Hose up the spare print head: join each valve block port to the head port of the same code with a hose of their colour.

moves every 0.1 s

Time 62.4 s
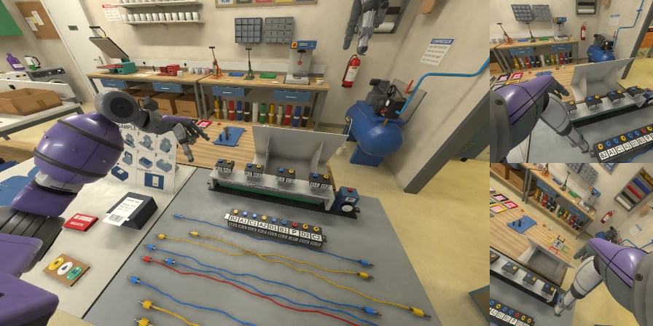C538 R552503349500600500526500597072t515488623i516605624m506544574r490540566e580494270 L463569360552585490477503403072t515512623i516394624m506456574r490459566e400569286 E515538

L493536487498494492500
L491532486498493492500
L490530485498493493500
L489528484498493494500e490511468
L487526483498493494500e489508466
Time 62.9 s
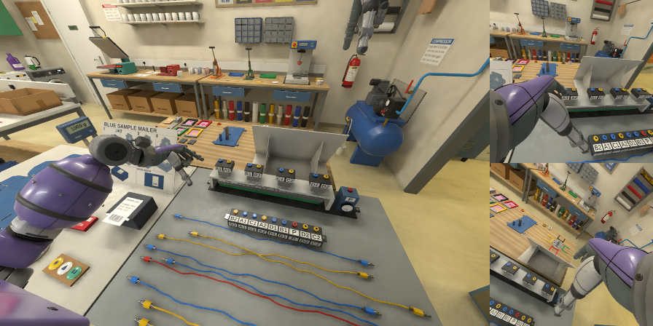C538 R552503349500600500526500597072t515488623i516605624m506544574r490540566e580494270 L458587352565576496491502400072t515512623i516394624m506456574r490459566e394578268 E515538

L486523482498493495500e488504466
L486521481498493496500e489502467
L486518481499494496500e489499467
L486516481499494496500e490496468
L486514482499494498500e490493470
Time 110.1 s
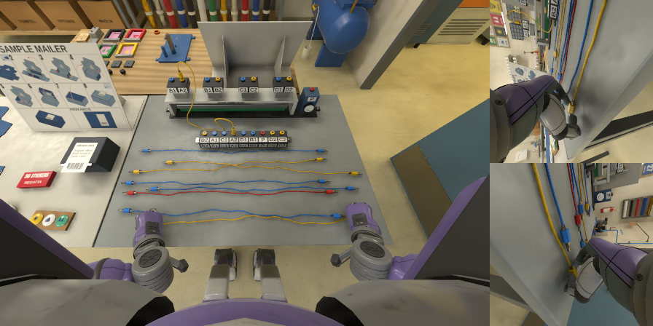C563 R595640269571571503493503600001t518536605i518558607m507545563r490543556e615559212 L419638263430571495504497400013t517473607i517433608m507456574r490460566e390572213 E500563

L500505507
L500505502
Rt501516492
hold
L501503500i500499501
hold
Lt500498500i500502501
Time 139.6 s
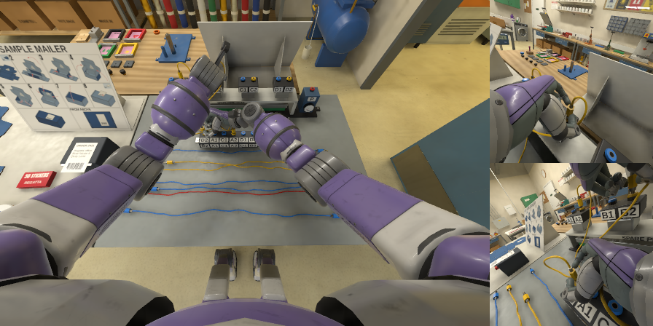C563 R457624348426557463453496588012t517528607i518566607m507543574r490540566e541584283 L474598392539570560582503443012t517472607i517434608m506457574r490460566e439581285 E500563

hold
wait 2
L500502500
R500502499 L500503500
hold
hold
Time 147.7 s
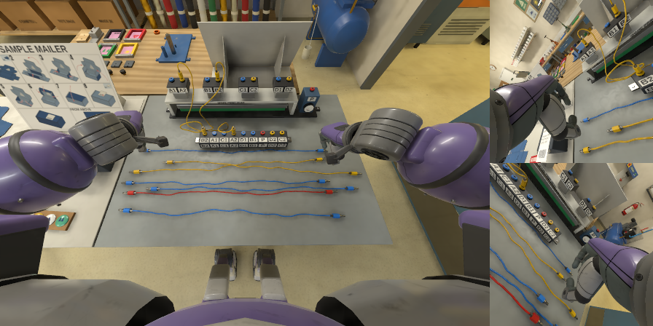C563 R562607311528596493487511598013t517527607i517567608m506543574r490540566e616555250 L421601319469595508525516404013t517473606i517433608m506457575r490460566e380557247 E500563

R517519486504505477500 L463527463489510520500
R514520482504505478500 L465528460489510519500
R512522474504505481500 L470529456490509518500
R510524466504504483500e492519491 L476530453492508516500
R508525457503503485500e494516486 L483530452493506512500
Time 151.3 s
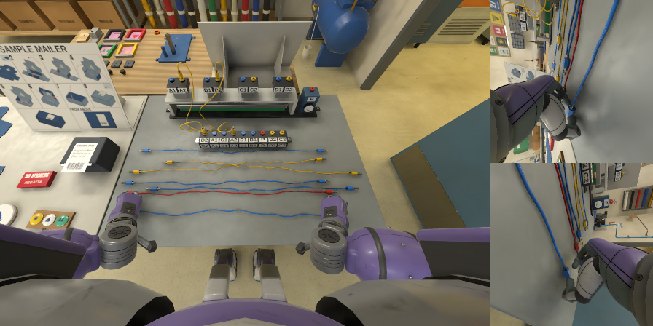C563 R575636272571570496503503600014t517526606i517567608m506543574r490540566e609572234 L399640278430571503493497400013t517473606i517433607m506457575r490460566e377555230 E500563

R500479501
R500488500
R500496500t500501500
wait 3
Li499498502
hold
hold
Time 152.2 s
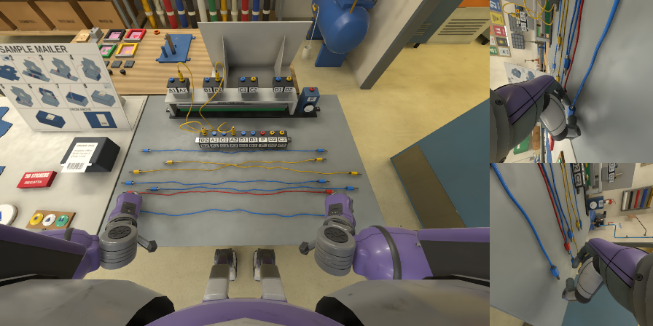C563 R575630272571570496503503600013t517527606i517567608m506543574r490540566e610570235 L399640278430571503493497400013t517473606i517433607m506457575r490460566e377555230 E500563

R499511500e498504503 L500503499
R499521500 Li499498502
R499522500
R500516500
R500512500
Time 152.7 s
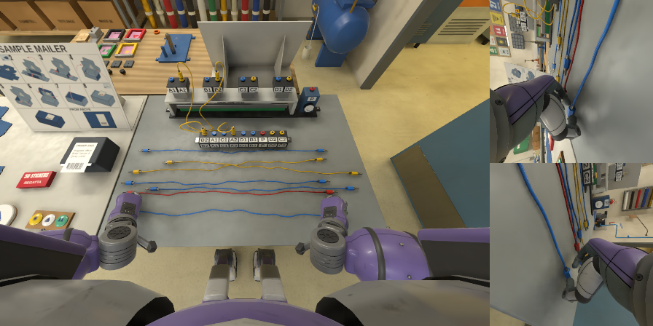C563 R575637272571570496503503600013t517527606i517567608m506543574r490540566e608573235 L399639278430571503493497400013t517473606i517433607m506457575r490460566e377555230 E500563

R500508500
Li499497502
R499503499 Li499497503
Ri500500501
Rt500499500
Rt500502500i500498501 Lt500497500i500502501
Rt501504500i501496501 Lt501495500i501505500
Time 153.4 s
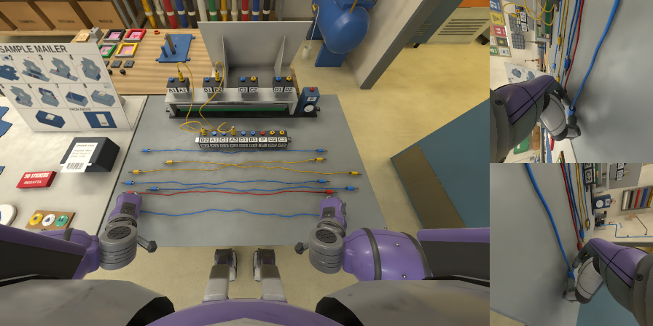C563 R575639272571570496503502600013t517527606i517567607m506543574r490540566e608574235 L399639278430571503493498400013t517473606i517433608m506457575r490460566e377555230 E500563

Li501505500
Rt501503500i501495500 Lt500497500i501505500
Rt500502500 Lt500498500i501505500
Rt500502500i501495500 Li501505500
Rt500502500 Lt500498500i500505500
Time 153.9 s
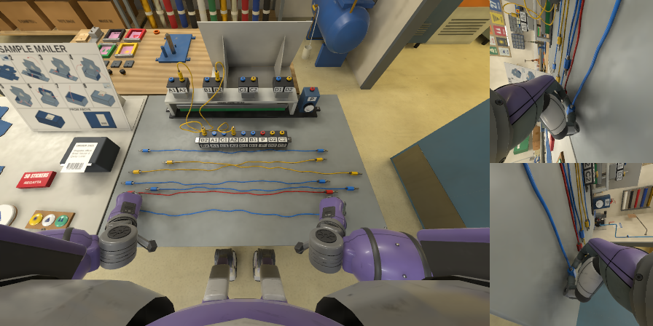C563 R575639273571570496503502600007t517532606i518564608m506543574r490540566e608574235 L399639278430571503493498400005t517468606i518438607m506457575r490460566e377555230 E500563

Rt500502500i500495500 Lt500497500
Rt500502500 Lt500498500i500504500
Rt500502500i500495500 Lt500500499i500502499m500500499
Rt500502500 Lt501495497i501506497m500500497r500500497
Rt500499500i500498500 Lt502490495i502510495
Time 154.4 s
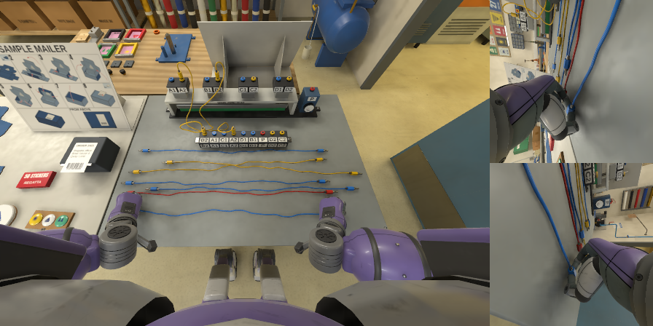C563 R575639273571570496503502600004t517534606i518562608m506543574r490540566e608574235 L399639278430571503493497400004t517467606i518440607m507457574r490460566e377555230 E500563

Rt501502498i501496498m500500499r500500499 Lt502489495i502511495m500500497
Rt502507496i502492496m500500497r500500497 Lm500500497r500500497
R500503498t502511494i502489494 Lt502489495i502511496m500500497
Ri502489495m500500497r500500497 Lm500500497r500500497
Ri502490496m500500497r500500497 Lm500500497r500499497
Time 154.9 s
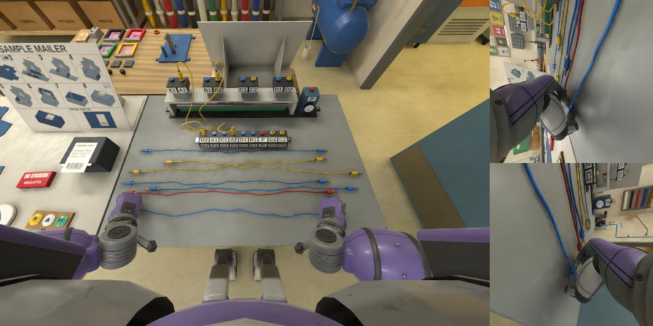C563 R575639272571570496503502600002t517535605i518560606m506543571r490540563e608574235 L399639278430571503493497400002t517465606i518441607m507457569r490459561e377555230 E500563

R500502499499500500500m500500497r500500497
Rm500500497r500500497 Lt502488494i502511495m500500497r500499497
R499500499t501510495i501490496m500500497r500501497 L500501498
R499489502 L501489500
R500475508500499500500t501511494i501489495m500500497r500501497 L503475504501499499500m500499498r500499498
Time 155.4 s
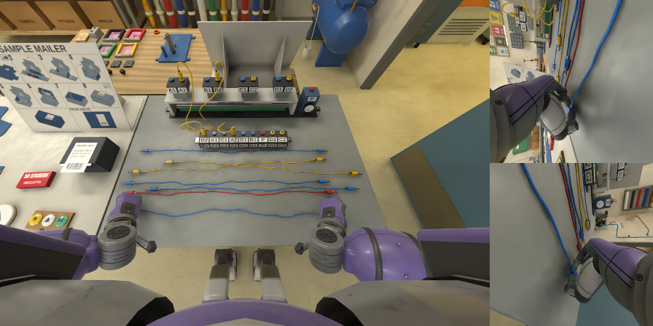C563 R575638272571571496503503600001t518535606i518560607m506543566r490541559e608573235 L399638277430571502493497400001t518465607i519441607m507456565r490458557e377553230 E500563

R502466523500499502500t501507496i501493497m500500497 L505466512502499498500t501492495i501508496
R503464537500499503500t501504498i501496499r500501498 L506465519501498497500t501495497i501505498m500499498
R503466548499499503500m500501498e507483523 L507466531501498497500m500499499
R504467553499499504500t500504498r500502499e506483526 L507467541502498496500i501505498
R506466553499499505500m500502499 L507467549502497496500
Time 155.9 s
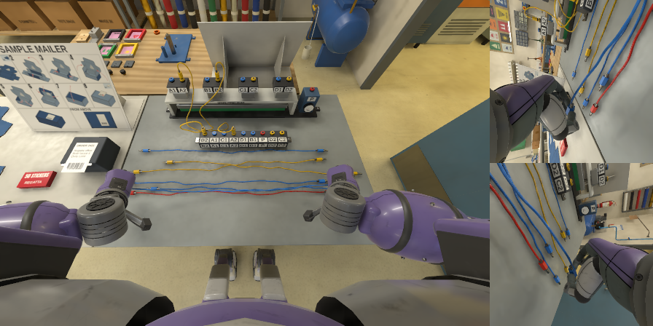C563 R577619293567574496501504600002t518535606i519559607m506544563r490542556e613565244 L403619291434575503496501400002t518466606i519442608m507455563r489457556e375546235 E500563

R507465546499499505500m500501500 L508466550502497495500e502504518
R508459543499498506500t500505497i500495498 L510459550504497494500e503503520
R509456538498498508500i500496498 L511456546504496493500
R508452533498498510500i500495498 L512453543505495491500
R506452526497497512500i501495498 L513451538506494489500
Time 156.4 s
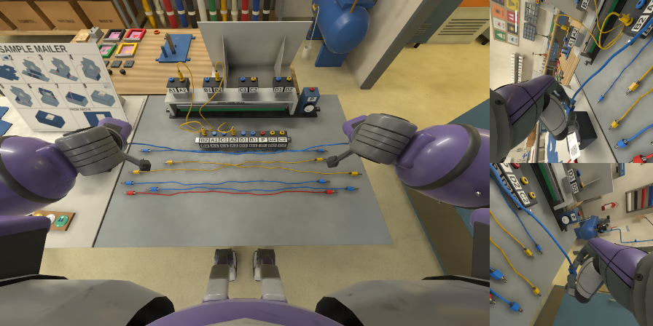C563 R580597315557582496497507600002t518535606i518559607m506545563r490543556e617552251 L409598317443582503504506400003t518466606i519442608m507455563r489457556e377549245 E500563

R502448517497496515500 L514447532508493486500
R497450511496496518500 L515449526509491483500
R492460525495496519500t500507497i501494498 L514460526509491482500
R489471545495496519500t500508496i501493497 L512472530509491483500
R486482557496495519500t501509495i502492496e480514540 L511483544508491483500
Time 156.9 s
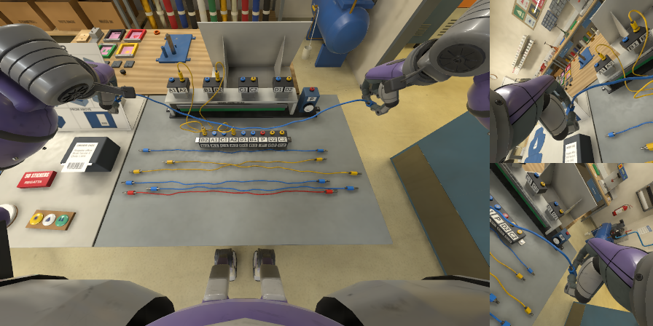C563 R578575327532595493488511599002t517535606i518559608m506545563r490543556e617545258 L417575332467594509521517404003t518466606i519442608m507455563r489457556e382553258 E500563

R485491558496495518500t501508496i501493496e477512541 L511491555508491483500t500494497
R483500552496496518500t501509496i501492496 L512498559510490483500
R476506546496496520500t501510495i501491495 L512504559511489482500t500493496i501507496e529516531
R463510535496495519500t501512494i502490495 L507506550510490482500t500491496i501508496
R449514524496495519500i502489494 L502507542510490482500t501490495i502509495
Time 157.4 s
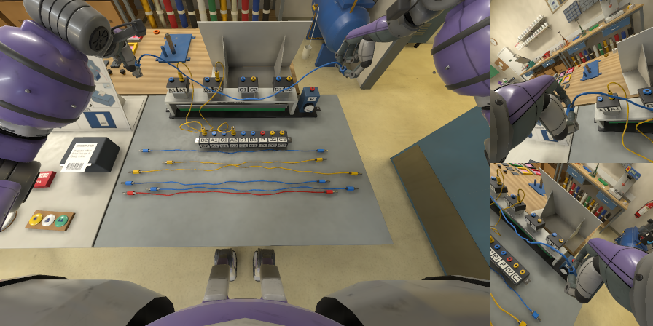C563 R566572354497599486475513596002t517535606i518559607m506545563r490543556e603551278 L424572361497598521545520413003t518466606i518442608m507455563r489457556e396562275 E500563

R441515513497496517500 L497506531509491484500t501489494i502510495
R438515506497497515500t502513493 L493506522508492487500t501488493i502511494
R439513502497498513500t501509496i501492496 L491504515507493489500
R439513499498498512500t501506497i501495497 L490504512507493489500t501489494
R439513496498497511500 L490504510506494489500t501493497i501507497r500499500
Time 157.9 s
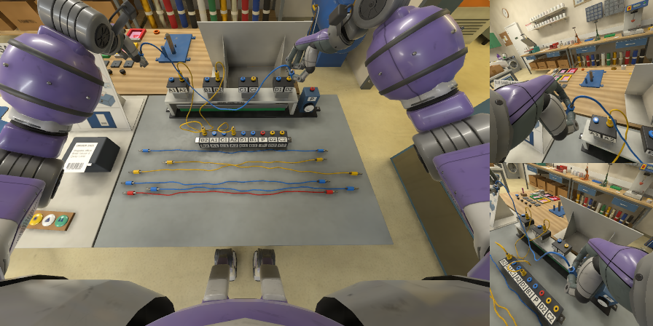C563 R530580359468592478465510593002t517535606i518559608m506545563r490543556e588561287 L422575376520591536564516425002t518466606i518442608m507455563r489457556e401567276 E500563

R437513495498497511500 L490504508506494490500t501494497i501506497
R439514495498498511500i501495498 L490504508505495491500
R439519495497498511500 L492506509505495490500
R443522496498498510500i501494497 L493507510505494490500
R444526497498497511500e468516500 L495510512505494490500
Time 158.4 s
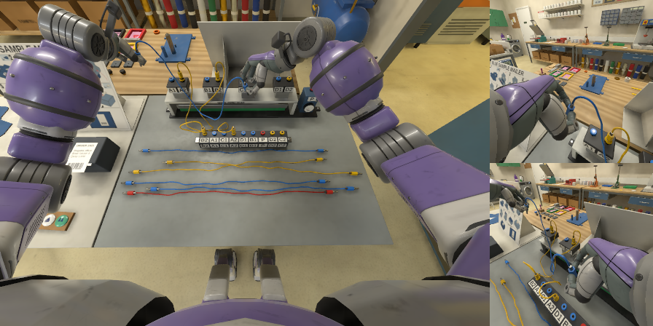C563 R499587357453584473459507591002t517535606i518559608m506545563r490543556e571570290 L418577381531583546573510432003t518466607i518442608m507455563r489456556e403570274 E500563

R446532497498497511500t501507496i501493496 L498512514505495491500
R449537498498498510500t501509496i502492496 L500515516505495491500
R456542499498498510500t501510495i502491495 L503518518505495491500
R465542501499499509500t501511494i502489495 L505518518505495492500
R475540501499499507500t501512493i502488494 L506517515504496494500
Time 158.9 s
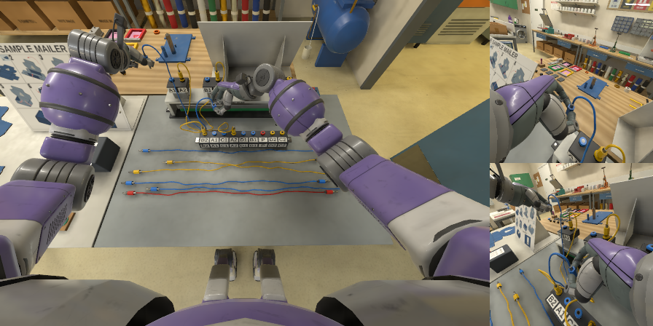C563 R472606356440573466453502588002t518535606i519559607m506545563r490543556e551578288 L419584390540572557580502440003t518466607i518442608m507455563r489456556e410575277 E500563

R485530502499499504500 L505513512502497496500t500494497
R492517501500500502500 L503507507
R498506500 L502502502
Rt501510495i500490495
Rt501506497i499494497
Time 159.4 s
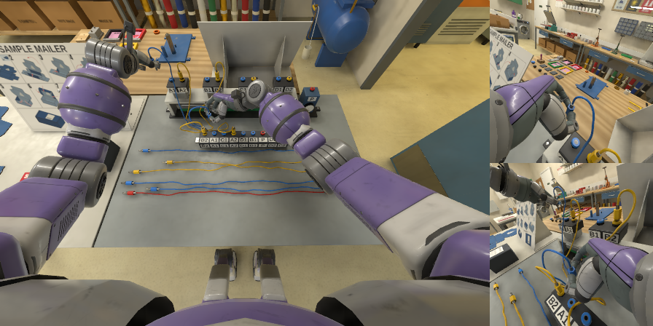C563 R465617356436569465452500588002t517535606i520559608m506545563r490543556e545579288 L421588394542568560582500443003t518466607i518442608m507455563r489456556e413576278 E500563

Rt501505497i499495497
hold
Rt501506497
hold
hold
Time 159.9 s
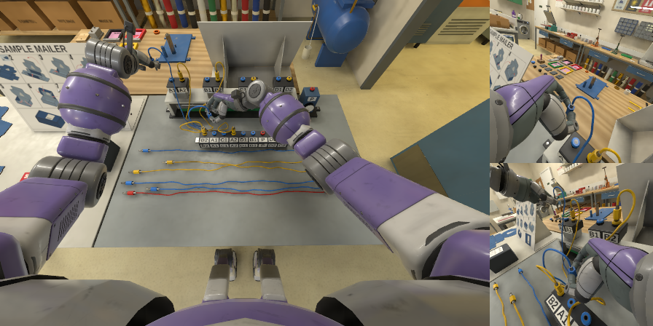C563 R465617356436569466453500588002t518535606i518559608m506545563r490543556e545579288 L421588394542568560582500443003t518466607i518442608m507455563r489456556e413576278 E500563

R502503491 L511504498501500499500e502503498
R505506482 L523507496e506508496
R506509481499500499500 L525510495501500499500
R504511485 L519511496
R502510491500500500500 L510511498
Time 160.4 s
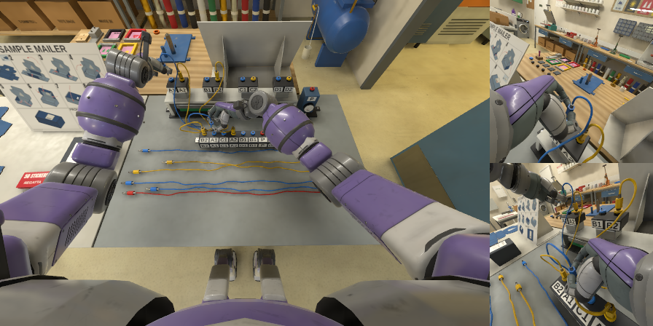C563 R467621349437569465453501588002t518535606i518559608m506545563r490543556e550584283 L430593392542567561582500443003t518466607i518442608m507455563r489456556e416580277 E500563

R501509496 L504510499
R500508499 L502508500
R500507500 L500507500
R500505500 L499505500
hold
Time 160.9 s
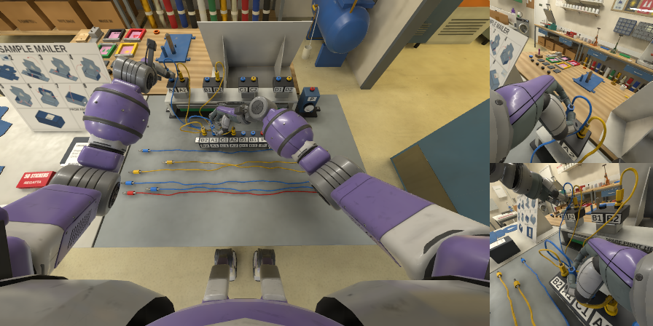C563 R468624348436569465453501588002t518535606i518559607m506545563r490543556e549585281 L431596392543567561582500443003t518466606i518442608m507455563r489456556e418581276 E500563

L500502500
Lt500493497
Lt500492496i501508496
Ri501494497 Lt501491496i502509496
Rt501508497i502493497 Lt501489495i502510495
Rt501509496i502492496 Lt501488494i502511494
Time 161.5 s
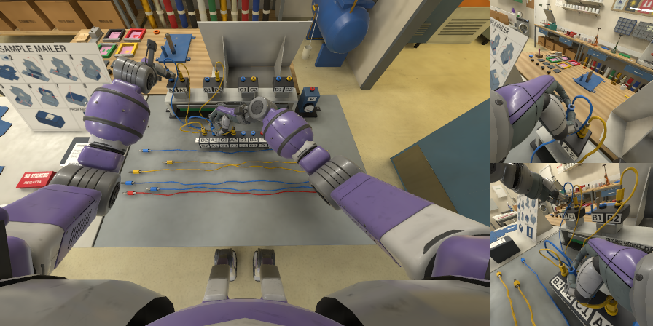C563 R468624348437569465453501588002t518535606i519559607m506545563r490543556e549585281 L431596392543567561582500443002t518466607i519442608m507455563r489456556e418581276 E500563

Rt501512493i502489494 Lt501484491i502514491r500501500
R500501500t501514492i502487493 L501502500t503476485i505521485m500500501r500501501
R500502499t501512493i501488494 Lt503474482i505523482
R501503499 L501504500t503474482
R500504499t502515492i499486492 L502506499t504473481i505524482r500500499
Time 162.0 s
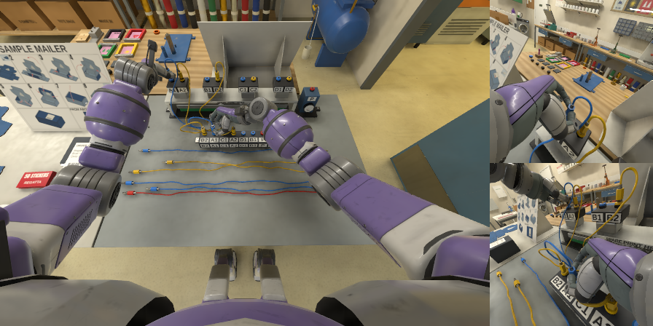C563 R468624348436569466453500588002t517535606i518559608m506545563r490543556e550585281 L431596392543567561582500443002t518466607i519442608m507455563r490457557e418581276 E500563

R500507499t503518489i504483489 L501508499m500500499
R500508499t502520487i504481487 L501510499
R500508499t502523486i504479485 L502511500
R501509499t502525484i505477483 L502511500
Rt503526482i505476481
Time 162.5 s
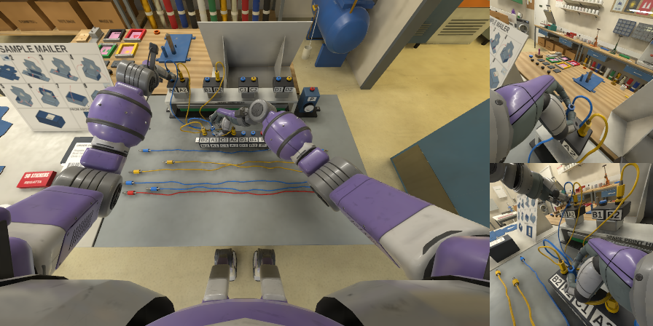C563 R468626348436569466453500588002t519536606i519559608m506545563r490543556e549586281 L431598392542566562582500443002t518465607i519442608m507455563r490457555e419582276 E500563

hold
Rt502524483
hold
Rt502523484i505476482 Lt502479486i504519487
R501502500t501516490i504482488m500499503r500499502 L501504500500500500500t500492496i501508496
R500500500t499502500i501495496m500498507r500497506 L500501500t500501500i500500501
R500500500t498492502i499505499m500499507r500498506 L500500500i500499500
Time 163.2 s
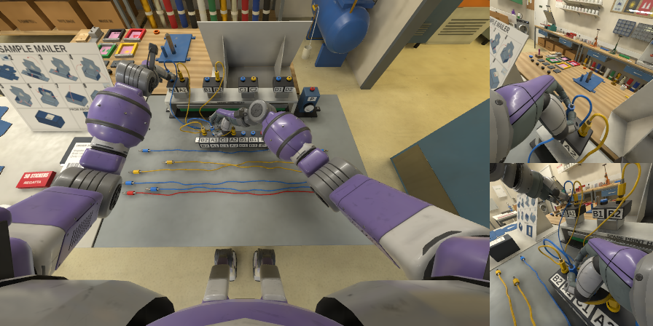C563 R467626347436569465453501588000t519537605i518560608m506543567r490541559e549586280 L431598392542566562582501443003t519466607i518442608m507455563r490457555e418582275 E500563

R500500500t498489503i499506500m500499508r500499506 Lt500502500i500498500
R500498500t498489503i499506500m500499504r500499506 Lt500503500i500497499
R500495500t499495500m500499503 Lt499506500i499494500m500501502r500501502
R500496500t500499499i500501500m500501502 Li499494500m500501505r500501505
Rt500501498 Lt499503499i499496500m500501506r500501506
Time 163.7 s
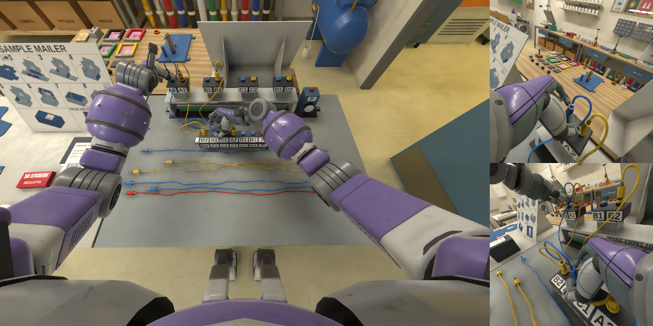C563 R467625347437569465453501588012t517527607i517566608m506543574r490540566e549586280 L431597392542566562582500443012t518472607i518435608m507456566r490458559e418582275 E500563

Rt500501499i500499500m500501501 Lm500500506r500501505
Lt500499500m500500506r500501505
R500498500t500502500i500497500 L500499500t500497500i500503500m500500506r500501505
R500490501500500501500t501505500i501495500 L500488500499500500500t500495500i501505500
R500482503 L500479500498500501500
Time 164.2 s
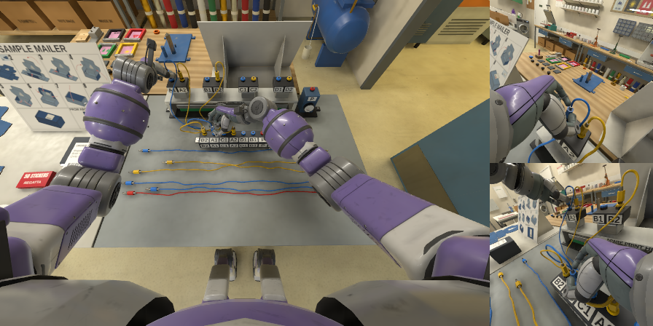C563 R467623347436569465453500588009t517530606i518564608m506544574r490540566e550585281 L431595392542567561582500443008t518470606i518436608m507456574r490460566e418581275 E500563

R500487502500500501500t500503500i500495500 L500485500i501505500
R499498500t500502500i500496500 L500497500i500504500
R499503500 L500503500t500499500
R500503500t500502500 L499503500t500498500
R500504500 L500505500t500501500
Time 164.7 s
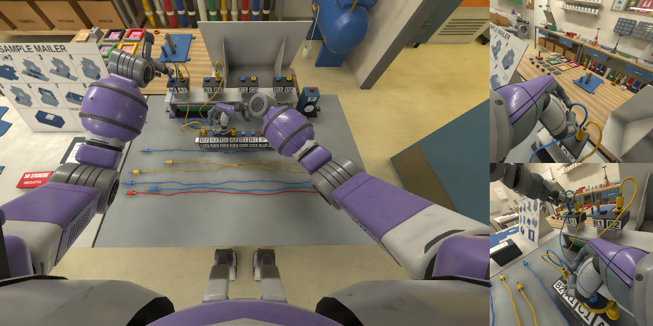C563 R467621348436568466453500588002t518534606i518558608m506544574r490540566e550585281 L431592392542568560582500443002t518466606i518442608m507456574r490460566e418580277 E500563

R500506499t500504497i501494497m500500499r500501499 L500506500t500495497i501506497m500500498r500500499
R500507500t500501500i500499500m499500500r500501500 L500508500t500499500i500501500m499500500r501500500
R501509500t500502499i501496498m500500499r500500499 L500509501t501496499i501503499m500500499r500500499
R502512499t500508497i502491496m500500497r500500497 L502512501t501491496i501507497m500500497r500500497
R502514498t499512494i502487492 L503515500t502486492i502511494
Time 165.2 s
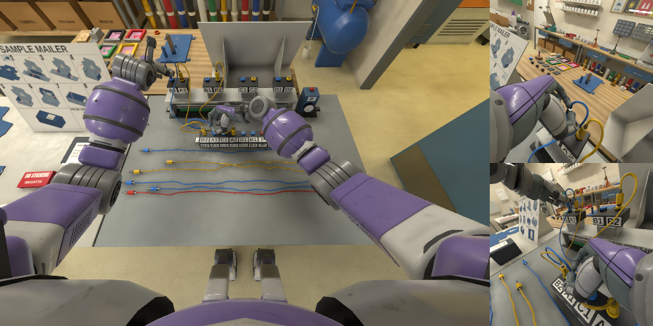C563 R467623349435568466453499588000t522537604i519557608m506544572r490540564e549585282 L431594393542567562582501443001t518466606i519444605m507456572r490460564e418581277 E500563

R500514499t498511496i502488493m500500497r500500497 L502516501t501486492i501510495m500500497r500500497
R499514500t496510496m500500497r500500497 L500516503i501509497m500500497r500500497
R499512501t495508498i497490494m500500497 L499515502t500488493m500500497
R502512502t496504500i497492496m500500497r500500497 L498515500m500500497r500500497e497501498
R504513502t496502501i497494497m500500497r500501497 L499515499t498490494i501507499m500500497r500499497
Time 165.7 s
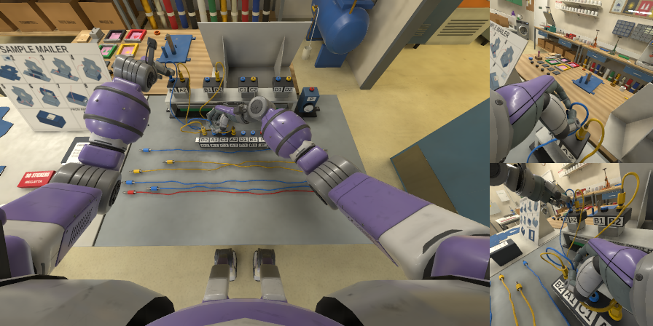C563 R466623349435568466453498588000t520540602i520555606m506544567r490540560e548585282 L430595394542567562582501443000t521464605i520446603m507456567r490460560e418581278 E500563

R506514501i500495498m500500497 L500514498t498490495m500500497
R506514500t498501502i500496499m500500497r500501498 L501514499i501506500m500500497r500499498
R505514500i500497500r500501498 L501515500t498492496m500500497r500499498
Rt498500503m500501498 Lt497492496i500505500m500499498
Rt498499503i500498500r500501499 Lt497493497r500499499
Lt497494497i500504501r500499499
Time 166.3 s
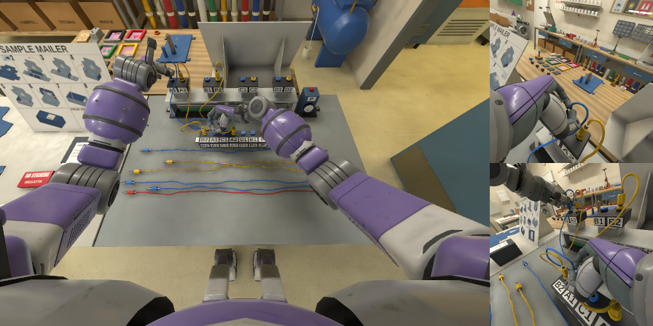C563 R466623349435568466453498588000t520540602i520554606m506545563r490543556e548585282 L430595393542567562582501443000t521464605i520446603m507455563r490457556e418581277 E500563

Rt498498504i500499501m500500501
R504514499t498497504i499500501m500500502r500500502 L501514500i500503501
R503510498m500500503r500499503 L501511500t497495497
R502508498m500499503r500499503 L501508499
R502510498498500499500t498497503i500500501m500499503r500499503 L501510500
R501512498m500500503 L502512500
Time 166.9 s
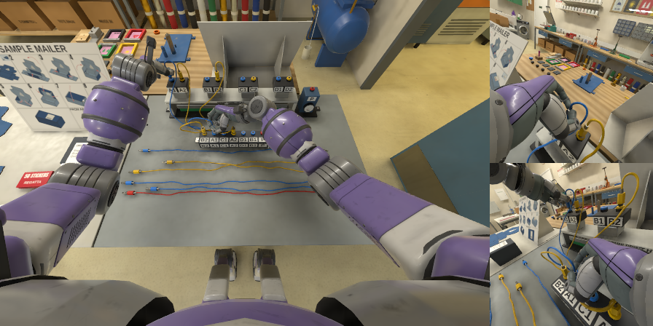C563 R466622348435568466453499588000t520538604i519554605m506543567r490541560e549585281 L430594393542567561582501443000t521464605i519446604m507455563r490457556e418581277 E500563

R501513497m500500503r500499503 L502513501t497495498
R500513497m500500503 L503514501i500502501
R500514498i499503503 L501515501
R501515500t498498502m500500502r500500501 L499516501
R504514501i499502503r500500501 L499516500
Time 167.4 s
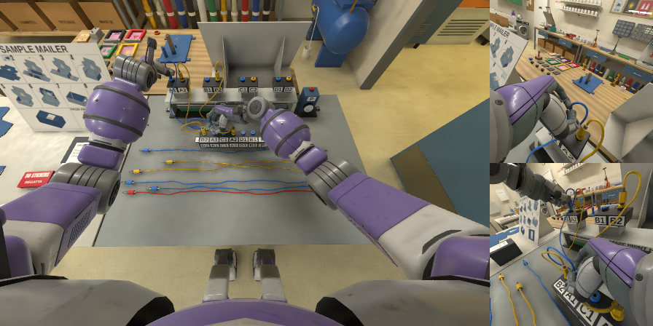C563 R465623349435568466453499588000t520538605i520554604m506543571r490541563e547585282 L430595393542567562582501443000t521464605i519446604m507455563r490457556e418581278 E500563

R506514500t498499501i499501503 L499516498
R506514498m500500499 L501516498
R504514496r500500499 L503516498
R503514497 L502516499
R502511500 L501516500t498494497i501504501
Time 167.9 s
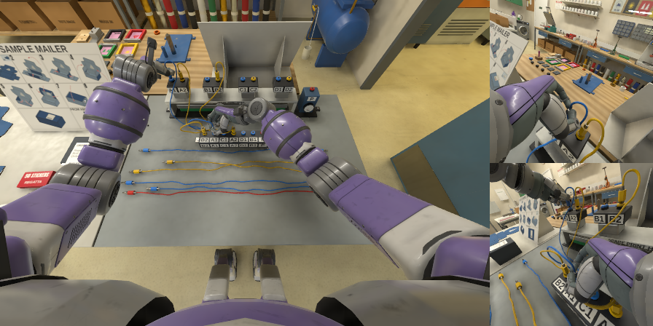C563 R466624348435568466453499588000t519537605i520553604m506543570r490541562e548586281 L431595393542567562582501443000t521463605i519446604m507455563r490457556e418581277 E500563

R502511500t499499501i499502503
Rm500500501r500500501
hold
Ri499503503
Rm500500501r500500501 L501515500
L501511500
Rm500500501 L501508500t497495498i499503501
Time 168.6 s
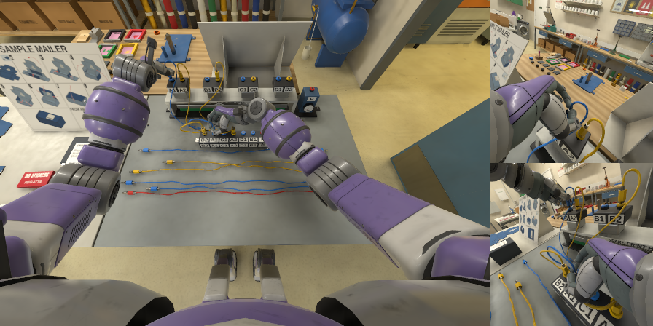C563 R466624348435568466453499588000t519536605i520553604m506543571r490541564e548585281 L431595393542567561582501443000t521464606i520446604m507455563r490457556e418581277 E500563

L501510500
L501513501t497496498i499502501
Rm500500501 L501515502t498497499
L500515502t498498499i500500502m500500501r500500501
Rr500500501 L499516501m500501502r500501502
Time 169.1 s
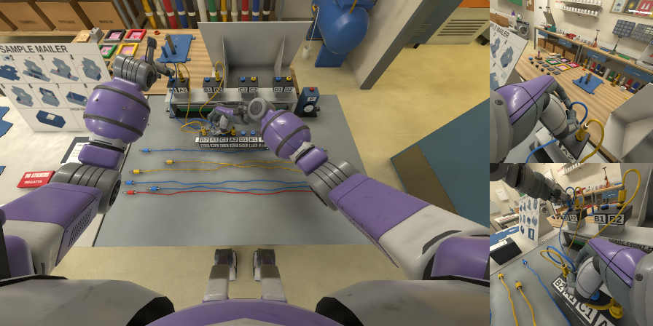C563 R466624348435568466453499588000t519536606i519553604m507543572r490541564e548585282 L430595393542567562582501443000t520464605i520446604m507455563r490457556e418581277 E500563

L499517499m500501503
L500517497r500501502
L502517497
L503517499
L504517500t497497499i499502502
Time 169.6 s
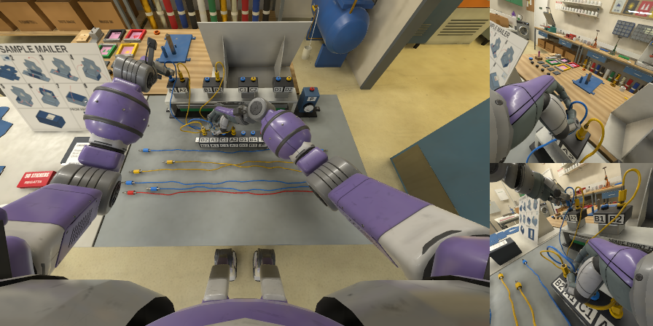C563 R466624348435568466453499588000t519536606i520553604m507543572r490541565e548586281 L431595393542567562582502443000t521463605i520446604m507456566r490458558e418581277 E500563

L503517500t498496498i500503501m500499499r500499499
L501517500t498495498i500504501m500499498r500499498
L500517500
Lm500500498
Lt498495498i500503501
Lt498496498r500500499
L501516500t498496499i500502502
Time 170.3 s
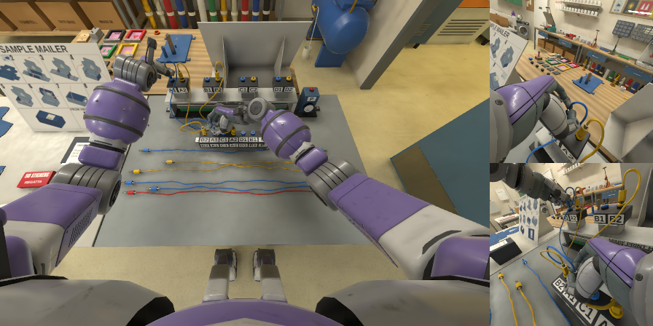C563 R466624348435568466453499588000t519536606i519553604m507543572r490541565e548585282 L431595393542567562582501443000t520464605i520446604m507455563r490457556e418581277 E500563

L501512499t498497499
L501508499i500501502
L501511500m500500501r500500501
L501514500t497498499i499500501m500500502r500500502
L499515500t497499500i499500502m500501503r500501503
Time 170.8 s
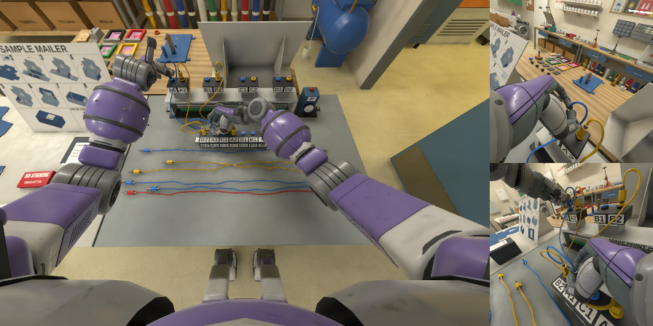C563 R466624348435568466453499588000t519536606i520553604m507543573r490541565e548586281 L431594393542567562582501443000t520464606i519446605m507455564r490457557e418581277 E500563

L498516501i499499502m500501503r500501503
L499517499t498499500i500500502m500501503r500501503
L501518497
L503516497m500500502
L504516499i499500502
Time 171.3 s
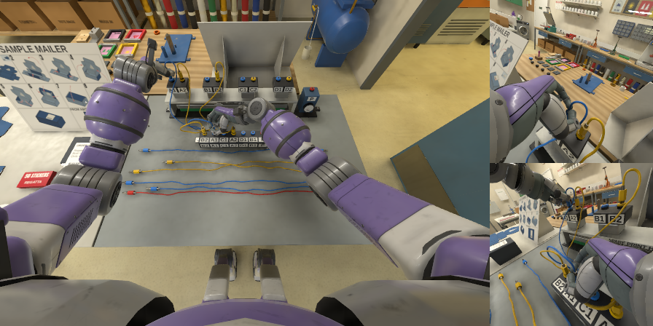C563 R466624348435568466453499588000t519536606i520553604m507543573r490541565e548585281 L431595393542567562582502443000t520464606i520446605m507456568r490459560e418581277 E500563

L503516501
L501515502t498498499i499501501m500500499
L500514500i500502502r500500499
L500514499t498497499i500502501m500499498r500500498
L500514498m500499498r500499498
Li500501501
hold
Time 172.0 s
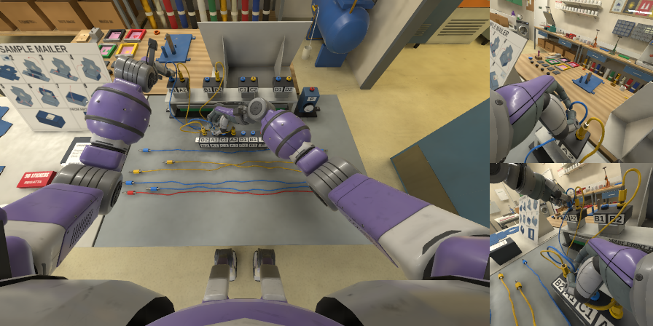C563 R466624348435568466453499588000t519536606i520553604m507543573r490541565e548586281 L431595393542567562582501443000t520464606i520446605m507455566r490458558e419581277 E500563

Lt498498500
R503510499 Li499501502m500501501r500501501
R501505500499500500500t499498501i499505504
R500501500t498495501i498509504m500500501r500500501 Lt498498499
R500500500t498493500i498512503m500500502 Li500500502m500500501r500500501
R500500501500500500500t499493500i499509501 Lt498499500m500500502r500500502
R502502502t500496500
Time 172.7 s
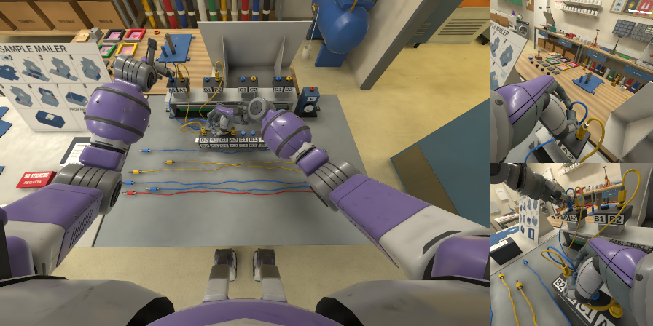C563 R466623348435568466453499588009t517530606i518564608m507543574r490541566e548586281 L431595393542567562582501443000t520464606i519446605m507456567r490459560e418581277 E500563

R505504503499500500500 Li499499502m500500502r500501502
R504506502 Lm500500502
R502507501 Lr500500501
Lr500500501
R499502501500500499500 Li500500502
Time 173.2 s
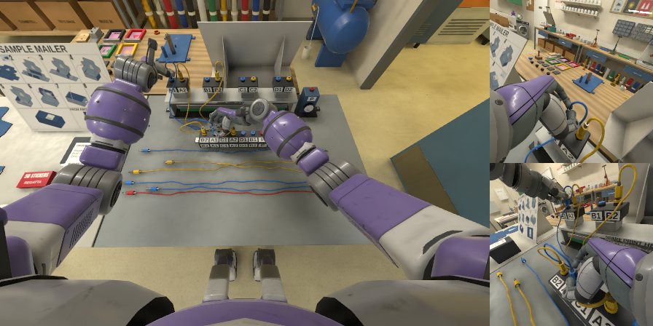C563 R468625348435568465453500588011t518528607i518566608m507543574r490541566e548586281 L431595393542567562582501443000t519464606i519446605m507457570r490459562e418581277 E500563

Lt498498499m500500499r500500499
Li500501502
Lm500500498r500499498
hold
Li499500502
Lt498499500
Li499499502m499500501r500501501
Lm499500502
R499502501 Lr500501502
